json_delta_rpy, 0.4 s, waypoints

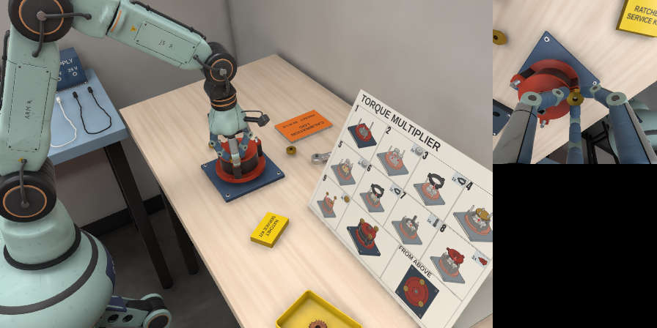R 418 -41 99, 0 0 -100, -98 -22 0, 21, tips 0 -18 146, 16 9 146, -16 10 146. Base. Camera 122 -908 791, 27 74 -62, 89 -44 -14

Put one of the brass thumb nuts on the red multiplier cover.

{"arm": {"position": {"x": -1.0, "y": -0.3, "z": 2.1}, "rotation": {"roll": 0.0, "pitch": 0.0, "yaw": 19.1}, "grip": 0.22, "thumb": {"thumb_x": 0.0, "thumb_y": -6.3, "thumb_z": 0.3}, "index": {"index_x": 5.1, "index_y": 2.5, "index_z": 0.2}, "middle": {"middle_x": -5.0, "middle_y": 3.3, "middle_z": 0.3}}, "base": {"forward": 0.1, "left": 0.0, "turn_left": 0.0}}
